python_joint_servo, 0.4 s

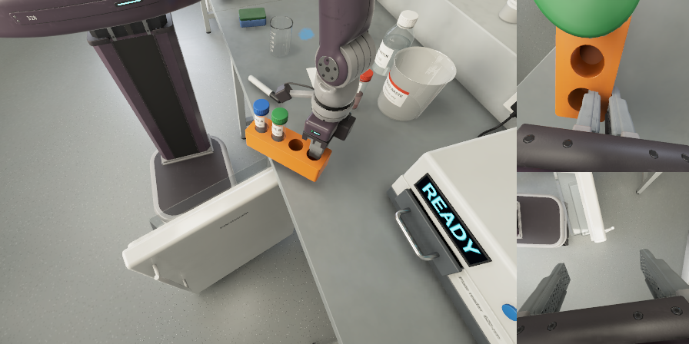R joints 3 32 10 100 27 39 53, 484 -142 1065, 5 29 -96, 97 21 11, 94. L joints 25 58 9 96 -2 16 16, 432 367 884, 1 2 -100, -63 78 0, 13. Torso joints 818. Camera 704 160 1344, -48 13 -87, 28 96 -2
right.servo_j([0.045, 0.559, 0.176, 1.737, 0.474, 0.688, 0.924])
right.gripper.move(0.094)
left.servo_j([0.442, 1.004, 0.163, 1.677, -0.032, 0.278, 0.271])
left.gripper.move(0.013)
torso.move(0.818)

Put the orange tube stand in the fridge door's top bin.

right.servo_j([0.045, 0.558, 0.177, 1.738, 0.476, 0.687, 0.923])
left.servo_j([0.314, 0.908, 0.244, 1.836, 0.007, 0.144, 0.664])
left.gripper.move(0.000)
